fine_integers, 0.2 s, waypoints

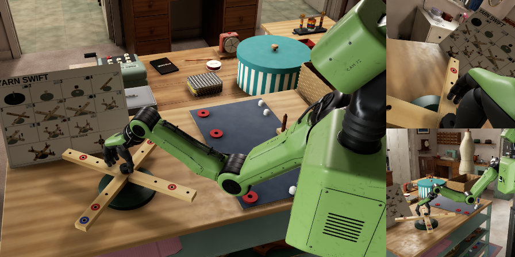R 659 -215 95, 1 7 -100, 96 -26 -1, 57, tips 4 5 123, 21 77 126, 4 77 125, -13 78 121. Base. Camera 125 583 947, 27 -75 -60, -94 -35 1
65873,-21542,9511,-24589,-18771,-723,5682,368,525,12317,2116,7723,12552,393,7690,12546,-1260,7818,12131,0,0,0

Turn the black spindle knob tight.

64885,-20307,9511,-23951,-20181,-311,4367,1768,1925,12417,2124,7748,12554,382,7742,12496,-1259,7823,12130,2,0,20
